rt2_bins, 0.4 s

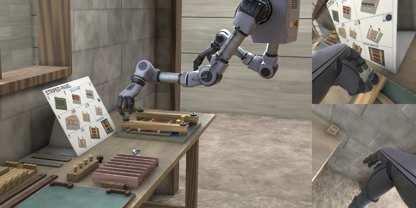R 480 -339 237, 0 0 -100, 100 0 0, 96, tips 15 -12 123, 26 105 124, 5 106 125, -16 106 122, -40 102 103. L 580 384 109, 0 0 -100, -34 -94 0, 32, tips 15 -24 125, 23 -71 125, 5 -71 125, -11 -40 66, -27 -38 59. Base. Camera -558 2257 597, 45 -87 -20, -89 -46 1

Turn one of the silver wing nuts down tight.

0 128 128 128 128 128 128 0 128 128 128 128 128 128 128 128 128 128 128 128 128 128 128 128 128 118 128 128 127 201 128 124 127 128 130 128 128 130 128 128 128 128 128 128 128 128 128 128
